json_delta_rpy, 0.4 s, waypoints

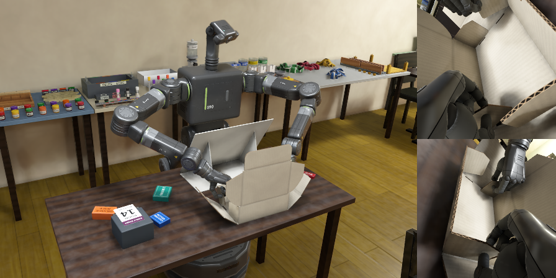R 472 -181 54, 25 8 -96, 34 92 16, 0, tips 19 33 107, 20 49 104, 6 46 72, -10 40 63, -21 40 56. L 545 36 38, 33 5 -94, -16 99 0, 0, tips 15 -35 107, 19 -49 108, 7 -45 59, -10 -43 56, -22 -41 51. Base. Camera 1576 -886 885, -80 45 -40, 48 88 3

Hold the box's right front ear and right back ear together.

{"right": {"position": {"x": 4.7, "y": 0.9, "z": -3.7}, "rotation": {"roll": 1.2, "pitch": 2.8, "yaw": 0.3}, "grip": 0.01, "thumb": {"thumb_x": -0.8, "thumb_y": 6.6, "thumb_z": -5.0}, "index": {"index_x": 0.0, "index_y": -2.3, "index_z": -1.2}, "middle": {"middle_x": 0.0, "middle_y": 0.7, "middle_z": -3.7}, "ring": {"ring_x": 0.1, "ring_y": -0.1, "ring_z": -4.0}, "little": {"little_x": 0.1, "little_y": -0.1, "little_z": -2.9}}, "left": {"position": {"x": -3.3, "y": 0.8, "z": -9.9}, "rotation": {"roll": -0.3, "pitch": 1.3, "yaw": 0.0}, "thumb": {"thumb_x": 6.0, "thumb_y": -21.5, "thumb_z": -14.4}, "index": {"index_x": 4.9, "index_y": 17.3, "index_z": -16.8}, "middle": {"middle_x": -0.5, "middle_y": 0.6, "middle_z": 4.5}, "ring": {"ring_x": -0.1, "ring_y": -0.3, "ring_z": -0.3}, "little": {"little_x": 0.4, "little_y": 0.0, "little_z": 0.0}}, "base": {"forward": -0.1, "left": 0.0, "turn_left": 0.0}}
